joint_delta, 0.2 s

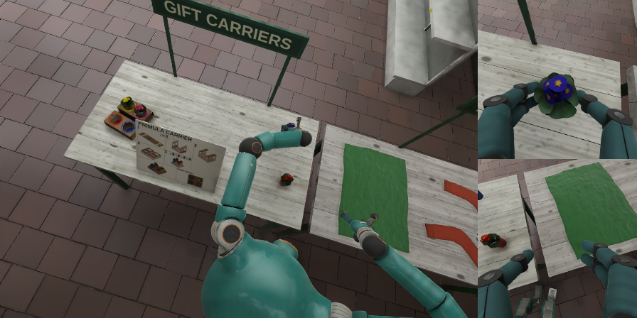R joints 144 79 -106 137 -98 65 -7, 446 -153 279, 57 8 -82, 14 -99 -1, 72, tips 0 -45 145, 12 44 147, -12 44 146. L joints 109 52 -102 69 -113 62 -3, 726 301 133, 53 36 -77, 56 -83 0, 52, tips 0 35 145, 12 -34 147, -12 -33 146. Torso joints 446. Base. Camera -38 245 1240, 36 14 -92, 61 -78 12

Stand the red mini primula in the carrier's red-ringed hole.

R484436490520445458548501t500500500i500500500m500501501 L545579502621499529504485t500491499i500508499m500506499 T499
